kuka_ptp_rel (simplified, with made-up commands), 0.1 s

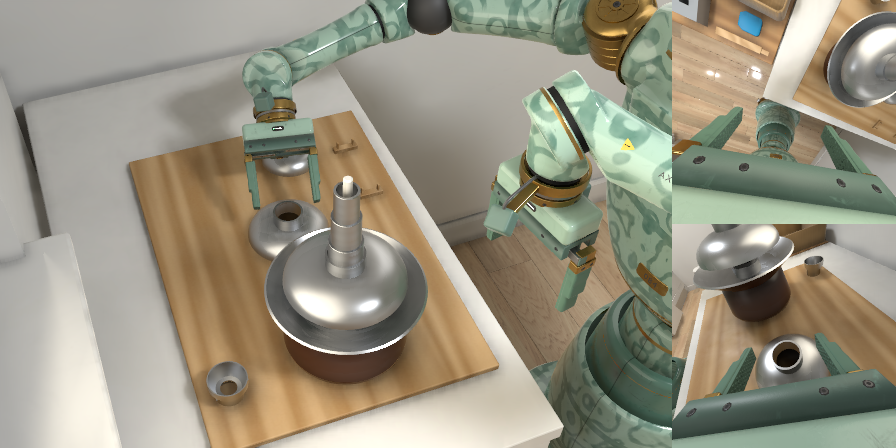R joints 72 65 -71 62 -60 81 -114, 572 -392 84, 32 80 -52, 93 -37 -1, 83. L joints 130 14 -95 80 160 -120 108, 487 38 313, 0 0 -100, 0 -100 0, 110. Torso joints 279. Base. Camera 992 452 1045, -35 -58 -74, -86 51 0

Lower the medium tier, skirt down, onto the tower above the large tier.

R: PTP_REL {A1 -0.65, A2 -0.66, A3 -0.02, A4 -0.65, A5 0.33, A6 -0.44, A7 -0.57}
